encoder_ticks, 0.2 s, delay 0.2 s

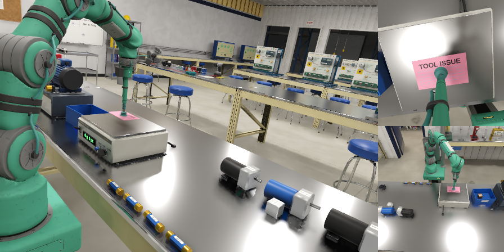R joints -32 14 15 79 -24 85 8, 528 299 139, 0 0 -100, 0 -100 0, 0. Torso joints 532. Camera -67 -669 459, 69 67 -28, 72 -68 13
1679,2210,2220,2949,1770,3014,2138,0,532

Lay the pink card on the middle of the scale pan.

1678,2211,2235,2960,1782,2980,2151,0,532
